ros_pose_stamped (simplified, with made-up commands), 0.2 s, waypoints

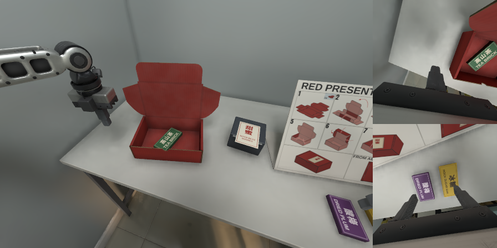R 251 -468 88, 5 -1 -100, -24 -97 0, 90. L 469 290 136, 0 0 -100, -3 -100 0, 0. Base. Head 3 43. Camera 122 4 467, 73 4 -69, 5 -100 0
right_pose: {position: {x: 0.2512, y: -0.4677, z: 0.0883}, orientation: {x: 0.992, y: -0.122, z: 0.024, w: 0.001}}
right_gripper: {position: 0.0902}
left_pose: {position: {x: 0.4694, y: 0.2899, z: 0.1365}, orientation: {x: 1.000, y: -0.014, z: -0.001, w: 0.000}}
left_gripper: {position: 0.0000}
base: {forward: 0.0000, left: 0.0000, turn_left: 0.000}
head: {pan: 0.049, tilt: 0.758}

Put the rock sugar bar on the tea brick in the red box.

right_pose: {position: {x: 0.2318, y: -0.5118, z: 0.0818}, orientation: {x: 0.992, y: -0.127, z: 0.027, w: 0.003}}
left_pose: {position: {x: 0.4694, y: 0.2901, z: 0.1359}, orientation: {x: 1.000, y: -0.014, z: -0.001, w: 0.000}}
base: {forward: 0.0001, left: 0.0001, turn_left: 0.000}
